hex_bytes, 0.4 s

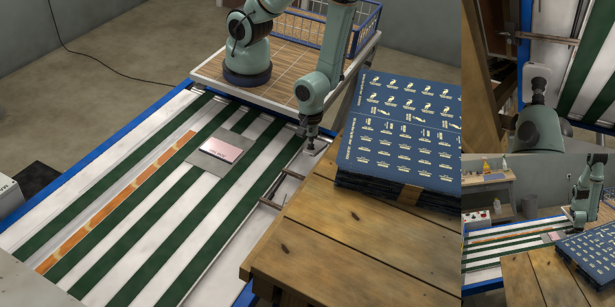R 265 904 1031, 11 97 -20, -97 15 19, 0. Camera 995, 1 67 74, 100 -2 0

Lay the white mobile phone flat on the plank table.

86D8147B47FC7F9807FFF
